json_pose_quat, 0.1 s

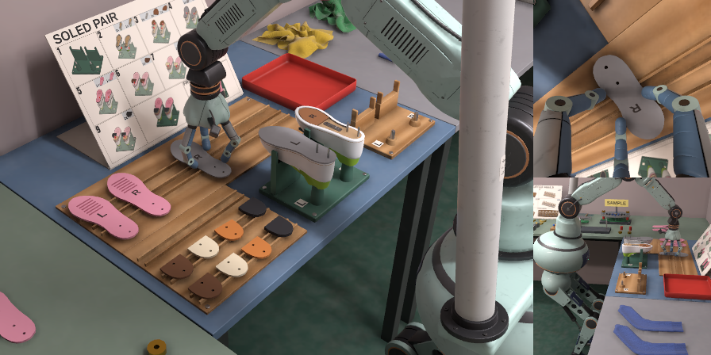R 553 65 24, 0 0 -100, 90 44 0, 57, tips 0 -35 146, 35 20 147, -31 15 146. Base. Camera -301 861 849, 52 -60 -61, -75 -66 1
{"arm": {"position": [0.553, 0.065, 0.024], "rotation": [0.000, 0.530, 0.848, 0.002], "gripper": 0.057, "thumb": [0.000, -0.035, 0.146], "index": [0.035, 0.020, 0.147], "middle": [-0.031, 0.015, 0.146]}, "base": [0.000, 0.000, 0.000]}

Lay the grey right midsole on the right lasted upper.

{"arm": {"position": [0.550, 0.063, 0.050], "rotation": [0.001, 0.530, 0.848, 0.001], "gripper": 0.041, "thumb": [0.000, -0.031, 0.145], "index": [0.025, 0.015, 0.145], "middle": [-0.025, 0.014, 0.145]}}
